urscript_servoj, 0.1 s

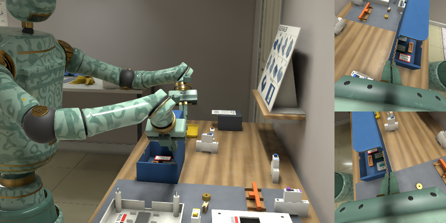R joints 76 34 -60 71 124 -87 -35, 621 -141 144, 9 65 -75, 100 -7 6, 2. L joints 70 34 -49 74 118 -93 -30, 617 154 143, 12 -64 -76, -99 -10 -6, 2. Torso joints 272. Base. Camera 782 -1204 533, -16 95 -25, 99 17 1
servoj([1.3292, 0.5966, -1.0386, 1.2408, 2.1607, -1.5114, -0.6107]) # right
rq_move(250) # right
servoj([1.2238, 0.5880, -0.8543, 1.2976, 2.0622, -1.6182, -0.5160]) # left
rq_move(250) # left
set_torso([0.272])
set_base([0.000, 0.000, 0.0000])

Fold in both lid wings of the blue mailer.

servoj([1.2780, 0.6814, -1.0440, 1.4337, 2.0110, -1.3414, -0.4388]) # right
rq_move(255) # right
servoj([1.1525, 0.6627, -0.8476, 1.4874, 1.9150, -1.4602, -0.3459]) # left
rq_move(254) # left
set_base([0.000, 0.000, -0.0004])
